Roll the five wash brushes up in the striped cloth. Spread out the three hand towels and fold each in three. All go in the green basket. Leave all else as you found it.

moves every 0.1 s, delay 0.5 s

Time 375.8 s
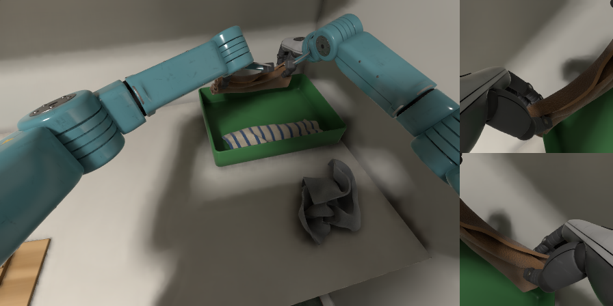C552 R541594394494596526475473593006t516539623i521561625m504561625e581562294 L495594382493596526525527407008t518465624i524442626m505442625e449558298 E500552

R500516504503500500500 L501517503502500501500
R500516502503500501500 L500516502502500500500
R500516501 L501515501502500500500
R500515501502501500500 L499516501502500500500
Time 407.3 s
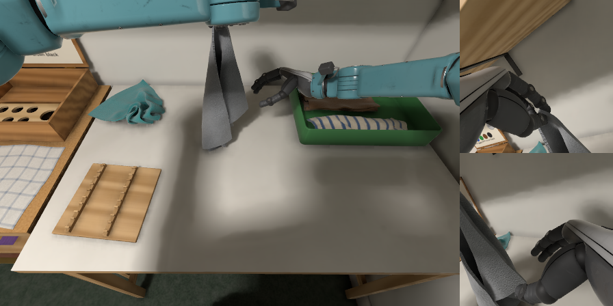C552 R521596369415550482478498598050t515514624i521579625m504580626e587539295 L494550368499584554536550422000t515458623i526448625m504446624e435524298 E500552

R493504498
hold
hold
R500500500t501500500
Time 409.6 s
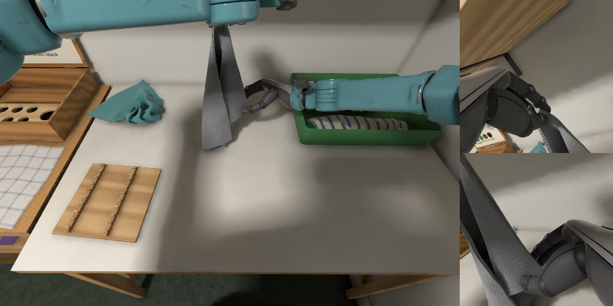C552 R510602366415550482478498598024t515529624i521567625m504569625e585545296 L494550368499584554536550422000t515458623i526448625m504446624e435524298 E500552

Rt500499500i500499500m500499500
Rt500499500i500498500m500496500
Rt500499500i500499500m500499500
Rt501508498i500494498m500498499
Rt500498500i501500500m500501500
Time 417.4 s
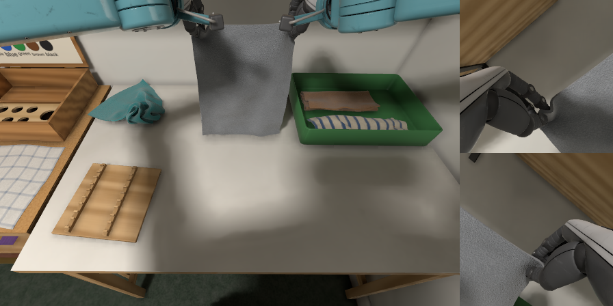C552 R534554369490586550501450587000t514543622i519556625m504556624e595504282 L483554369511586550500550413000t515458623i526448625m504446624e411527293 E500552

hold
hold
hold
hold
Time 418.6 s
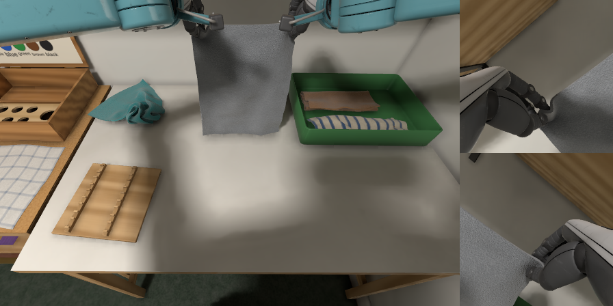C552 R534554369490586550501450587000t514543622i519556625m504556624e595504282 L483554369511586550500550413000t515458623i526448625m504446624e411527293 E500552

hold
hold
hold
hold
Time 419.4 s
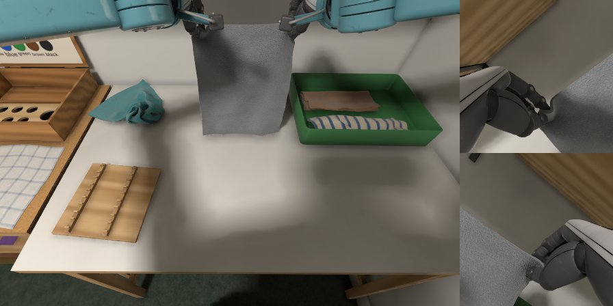C552 R534554369490586550501450587000t514543622i519556625m504556624e595504282 L483554369511586550500550413000t515458623i526448625m504446624e411527293 E500552

R500510484 L500510484498500500500
R500511484498500500500 L499512484498500500500
R500512483498500500500e509510500 L500513484498500500500
R500513483498500499500e509510500 L500513483498500500500
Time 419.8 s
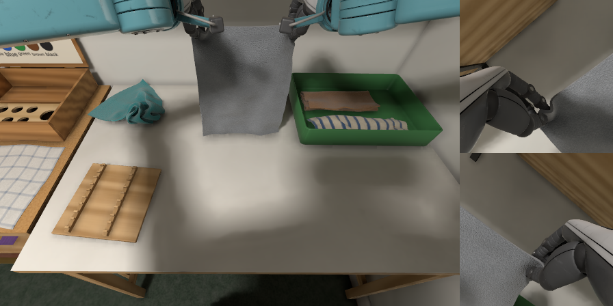C552 R534555367490586549501451587000t514543622i519556625m504556624e596505281 L483555367511586549500550413000t515458623i526448625m504446624e411527292 E500552

R501515483497500500500 L500514483497500500500
R499516483496500500500 L499516483496500501500e497502499
R499517482496500500500 L500517482496500501500e497502499
R500518482496500500500 L500518482496500500500e497505499
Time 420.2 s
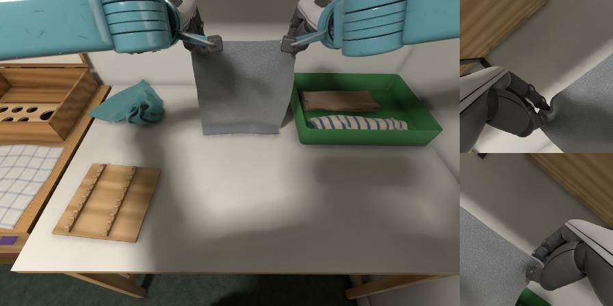C552 R534559360489588547501453588000t514543622i519556625m504556624e599506280 L483559360511588547500547412000t515458623i526448625m504446624e408529292 E500552

R500519482497500500500 L500520482496500500500e496507499
R500521482497500500500 L500521482497500500500e498508500
R500522482496500500500 L500521481497500500500e498509500
R500522481496500500500 L500522481496500500500e499509500
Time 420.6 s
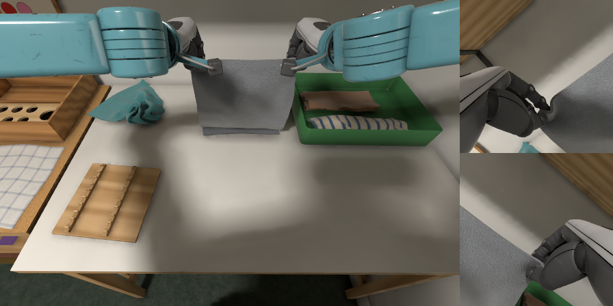C552 R534566352490590543500457590000t514543622i519556625m504556624e602509280 L483566353510589543500544410000t515458623i526448625m504446624e406530291 E500552

R500522481496500500500 L500522482496500500500
R500522482496500500500 L500522482496500500500
R500522483496500500500 L500522483496500500500
R500521483497500500500 L500521483496500500500
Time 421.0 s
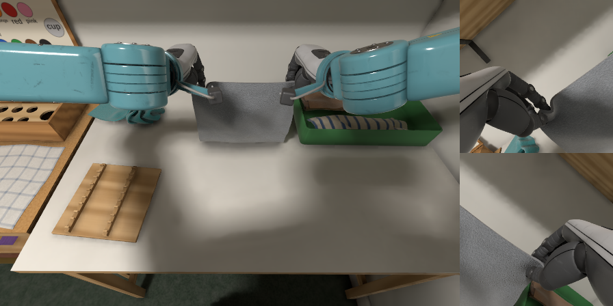C552 R534574344490591539501461592000t514543622i519556625m504556624e603512281 L483574345511591539500539408000t515458623i526448625m504446624e405533291 E500552

R500521483497500500500e504519504 L500521483497500501500e500506501
R500521483496500500500e504520504 L500521483497500501500e502509501
R500521484496500500500e501515504 L500521484496500500500e501511500
R500521484496500500500e497512504 L500521484495500500500
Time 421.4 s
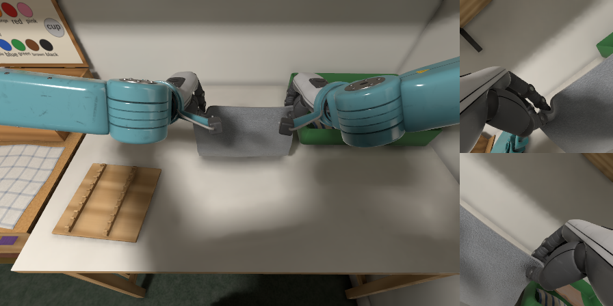C552 R534584336489593534501466594000t514543622i519556625m504556624e603516282 L483584337511593534500534406000t515458623i526448625m504447624e405538291 E500552

R500522484496500500500e498512504 L500522484496500500500
R500522484496500500500 L500522484496500500500
R500523484496500500500e500519503 L500522484496500500500
R500522485496500500500e503524501 L500522485496500500500
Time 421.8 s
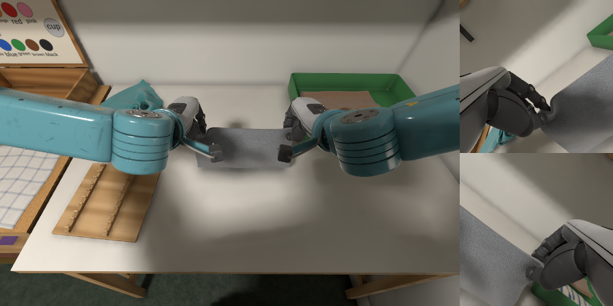C552 R533593329489595529501471596000t514543622i519556625m504556624e605523284 L483593329510595529499530404000t515458623i526448625m504447624e405542291 E500552

R500521485496500500500 L500522485496500500500
R500521486496500500500 L500521486496500500500
R500519487496500500500 L500519486496500500500
R500518488496500500500 L500518487496500500500
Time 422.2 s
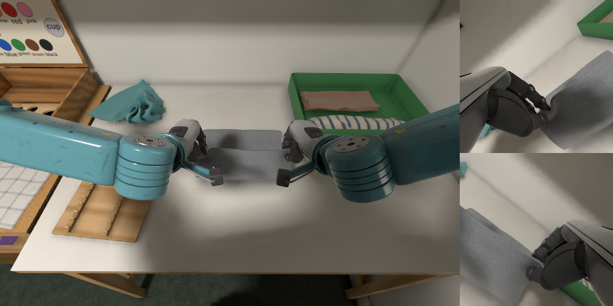C552 R534603322490597524501476597000t514543622i519556625m504555624e604528285 L483602322511597523500524403000t515458623i526448625m504447624e405547291 E500552

R500517488496500500500 L500516489496500500500
R500515489496500500500e503518498 L500515490496500500500e502506499
R500513490497500500500 L500514491497500500500e502505500
R500513491497500500500 L500513491497500500500e502506499
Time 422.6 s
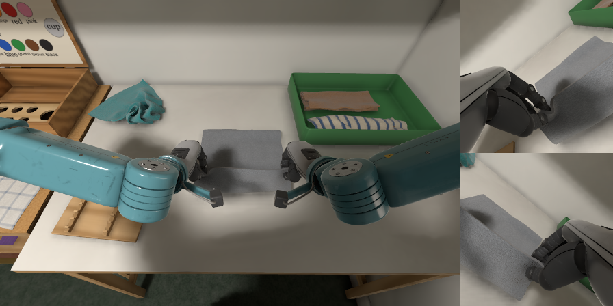C552 R534612315490598518501482598000t514543622i519556625m504555624e605537286 L483612316511598518500518402000t515458623i526448625m504447624e406553290 E500552

R500512492497499500500 L499512491497500500500
R500511493497500500500 L499511492497500500500
R500510493497500500500 L500510493497500500500
R500510493497500500500 L500510494497500500500
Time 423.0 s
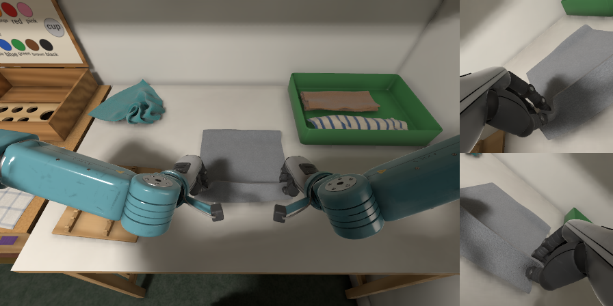C552 R534619310490599512501488599000t514543622i519556625m504555624e605543286 L483619311511599512500513401000t515458623i526448625m504447624e407557290 E500552

R500508494497500500500 L500508495497500500500
R500505497 L500505497
hold
hold
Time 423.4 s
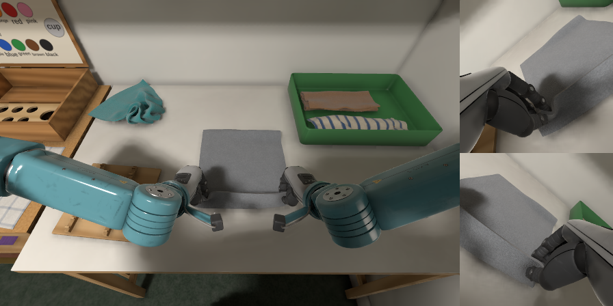C552 R534624307490599508501492600000t514543622i519556625m504555624e605547286 L483624307511599508500508400000t515458623i526448625m504447624e407560289 E500552

hold
R500501497503500500500 L500500498503500500500
R500501495506500500500e501513497 L500501495506500500500
R500501494507500500500e502517496 L500501494507500500500
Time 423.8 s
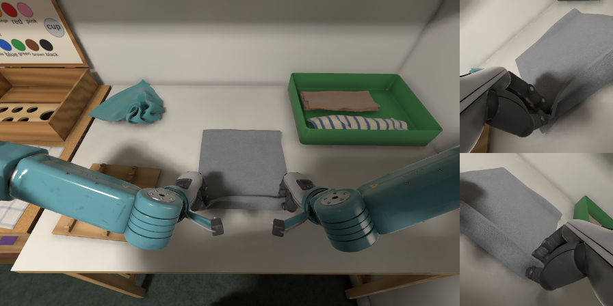C552 R534626305490599505501495600000t514543622i519556625m504555624e604549286 L483626305511599505500505400000t515458623i526448625m504447624e407562289 E500552

R500501495507500500500e500516496 L500500494507500500500
R500501495507500500500e499514497 L500501495507500501500
R500501495507500500500 L500501495507500501500
R500501496t503514494i501488495m501496498 L500501497504500500500t502485494i494510495m501504498
Rt502501499i501497498m501501500 L500500498t501497499i495503498m501499500
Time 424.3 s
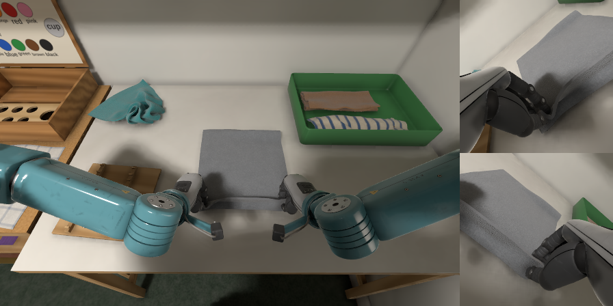C552 R533627304490599509501491600000t514543622i519556625m504555624e604552285 L483627304511599509500509400000t515458623i526448625m504447624e408563288 E500552

R500500498t501491502i501504500m500505501 L500500498t500508501i496493500m500493501
Rm500504501 L500500498t502508502i498495500m500496501
R500500499t501487502i500508501m500508501 L500500498t502514502i498490500m500492501
R500499499t500494501i500504501m500503501 Lt501507501i499495500m500497500
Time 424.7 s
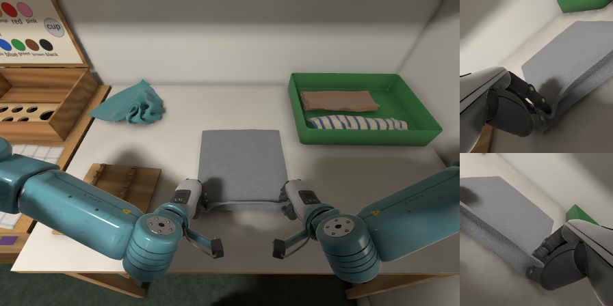C552 R534627302490598520501480598000t514543622i519556625m504555624e604557284 L483627303510598520500520402000t515458623i526448625m504446624e409567288 E500552

R500499498t500493500i500506500m500506500 L501499499t500508500i500493500m500493500
R500499498t500498500i500501500m500502500 L501499498t500501500i501498500m500498500
Rt500494500i500506500m500506500 L500499498t500506500i501494500m500493500e501497502
R500499498t500498500i500502500m500502500 L500499498t500502500i500498500m500497500
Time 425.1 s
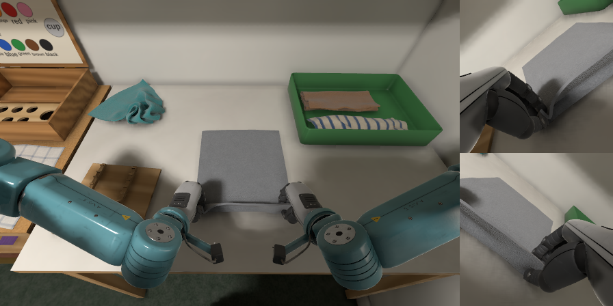C552 R533627301490597520500480598005t515538623i521558625m504558625e604558284 L483627302510597521500521402003t514461623i522444625m504442625e410567288 E500552

R500499497498500500500t500494500i500506500m500506500 L500499497498500500500t500506500i500494500m500494500
R500499496497500500500t500498500i500502500m500502500 L500499496496500500500t500502500i500498500m500498500
R500498495496500500500t500494500i500506500m500506500 L500499496496500500500t500506500i500494500m500495500
R500498495495500500500t500498500i500502500m500502500 L500498495496500500500t500502500i500498500m500498500
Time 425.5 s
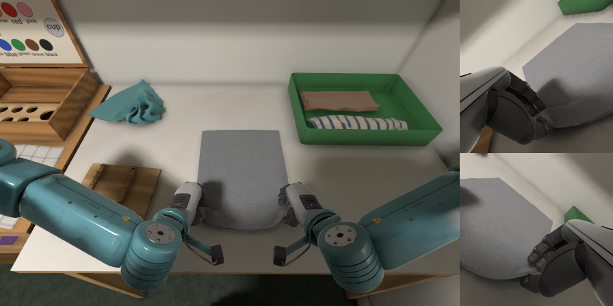C552 R533626301490597520501480598022t515528624i521565625m504565625e604558284 L483626301510597520500521402021t515472624i521435625m504435625e410568288 E500552

R500498496495500500500t500494500i500505500m500505500 L500497495495500500500t500506500i500495500m500495500
R499497497495500500500t500498500i500502500m500501500 L500497497495500500500t500502500i500498500m500498500
R500494499496500500500t500496500i500503500m500503500 L500495500496500500500t500504500i500496500m500496500
R500491501497500500500t500498500 L499491501497500500500i500498500m500498500
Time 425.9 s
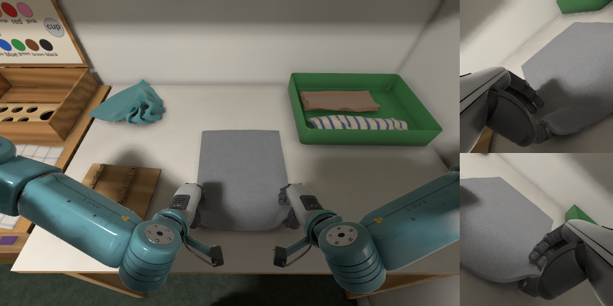C552 R533626299490598518501482598031t515524624i521570625m504570625e604558284 L483626300511598518500518402031t515476624i521430625m504430625e410567288 E500552

R500488502497500500500i500502500m500502500e502486502 L500487501497500500500
R499487503497500500500t500499500m500502500 L500484502496500500500i500499500m500499500
R499491503498500500500m500501500 L500481504497500500500e497483504
L500480504497500500500
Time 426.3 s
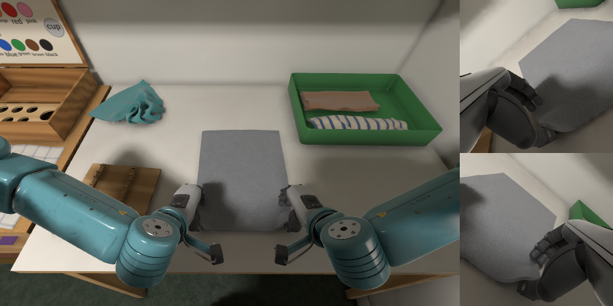C552 R533625297490599511501489599040t515519624i521575626m504575625e605556284 L483625298511599511500511401040t515481624i521426625m504426625e409566288 E500552

L500487502
hold
L500500500
hold
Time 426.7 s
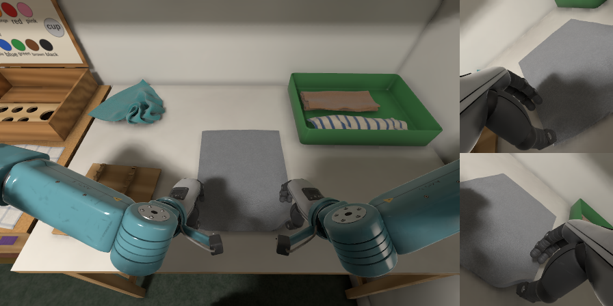C552 R533621298490599507501493600044t515517624i521577626m504577625e606551284 L483620298511599506500506400044t515483624i521424625m504423625e408562289 E500552

L501501500
R500502499499500498500 L504507498500500502500
R499505497499500496500m500499500 L507514496499500504500i500501500m500501500
R499506497499500495500 L508516496499500505500
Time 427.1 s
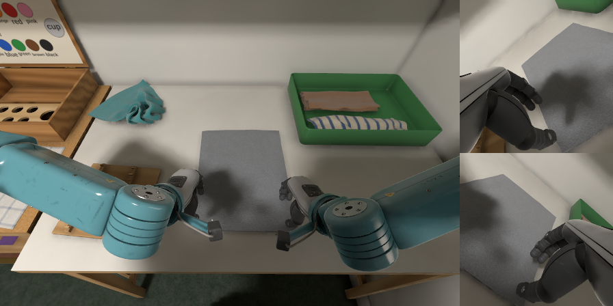C552 R533620298490599506501494600045t515517624i521577626m504577625e606551284 L483615299511599504500504400045t515483624i521423625m504423625e407558290 E500552

R499507497499500495500t500501500i500499500 L507515496500500505500t500499500i500499500m501500500
R499507498498500496500 L505513497500500505500i500501500m500501500
R499507498498500496500 L504512498500500504500
R500508499 L502512498i500501500e509504502
R500509499 L501512499500500501500e504503501
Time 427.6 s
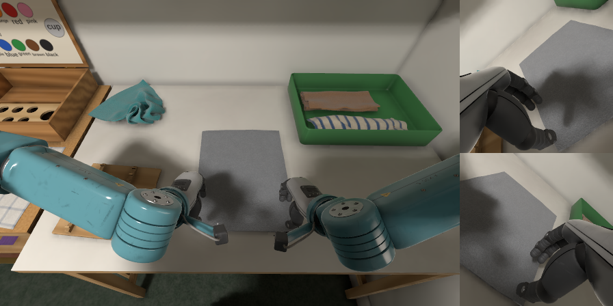C552 R533621297492600505500495600045t515517624i521577626m504577625e605551285 L484618298508600503500503400045t515483624i521423625m504423625e410560291 E500552

R500510499 L500510500
R499509500 L500509500
R500508500 L500507499
R500505500 L500505500
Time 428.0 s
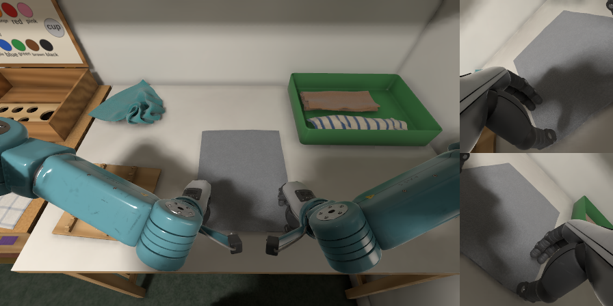C552 R533624296499600503500497600043t515518624i521576626m504576625e601553288 L486623297501600503500503400043t515482624i521424625m504424625e417564292 E500552

R500503500
Lm500499500
Rt501500500 Lt501501500
Rt501503500i500498500m500499500 Lt501498500i500501500m500501500
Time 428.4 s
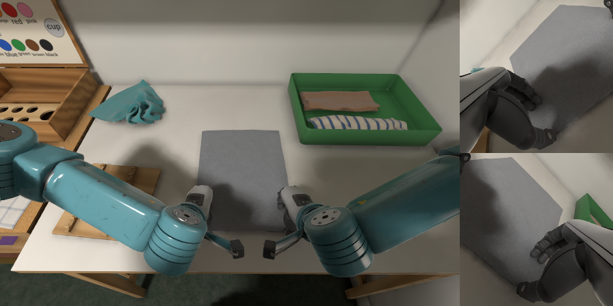C552 R533628296500600502500498600043t515518624i521576626m504576625e600556288 L486628297500600503500503400043t515482624i521424625m504424625e418566292 E500552

Rt501508499i500494499m500497499 Lt501492499i500505500m500503500
Rt501514498i500491499m500495499 Lt501486498i500509499m500505500
Ri500491499 Lt501485497i500510498m500505499
Rt501512498i500491499m500495500 Lt501486497i500510498m500506499
Rt500505499i500494499m500496500 Lt500495499i500505499
Rt500501500 Li500502500
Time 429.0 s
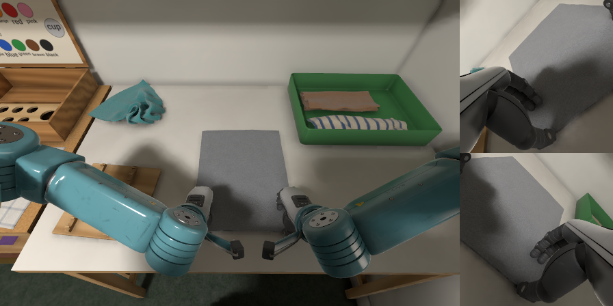C552 R533629296500600503500497600042t515518624i521575625m504576625e600556288 L487629297500600503500503400042t515482624i521424625m504425625e418566292 E500552

Rt500498501i500499500m500498501 Lt500503502i500500501m500502501
Rt500497501m500499501 Lt500503501
Rt500495502i500501501m500500501 Lt500503501
Rt499494502i500502501m500500501 L500502499t500499500i500501500m500502500
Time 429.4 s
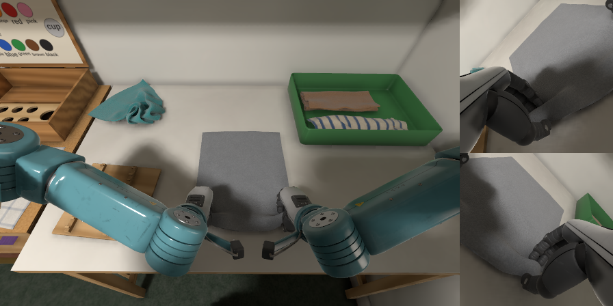C552 R533629296499600503500497600024t516530623i521568625m504571624e600556287 L487629297500600503500503400022t516468622i521433624m504429624e418566292 E500552

Ri500503501 Lt500500501
Rt500501500i500501500 Lt500495500i500503500m500503500
Rt500508499i500497500m500498500 Lt501490497i500507498m500504499
Rt501512497i500494499m500497499 Lt500492498i500506499
Rt501511497i500494499m500496499 Lt500497499i500503500m500503500
